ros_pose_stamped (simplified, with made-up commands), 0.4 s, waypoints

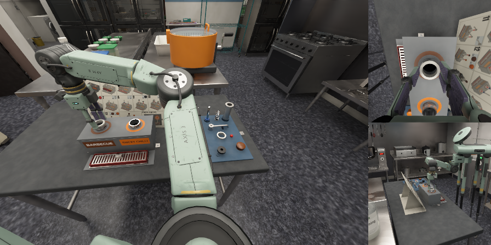R 507 501 960, 1 0 -100, 92 39 0, 45. Base. Camera 235 25 1335, 69 22 -69, 30 -95 0
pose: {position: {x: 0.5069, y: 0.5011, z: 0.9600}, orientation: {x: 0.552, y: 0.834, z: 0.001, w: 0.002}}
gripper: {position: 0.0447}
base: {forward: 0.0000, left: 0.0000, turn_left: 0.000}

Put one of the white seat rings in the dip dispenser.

pose: {position: {x: 0.5071, y: 0.5011, z: 0.9555}, orientation: {x: 0.551, y: 0.835, z: 0.000, w: 0.000}}
gripper: {position: 0.0365}
base: {forward: 0.0001, left: -0.0004, turn_left: 0.000}
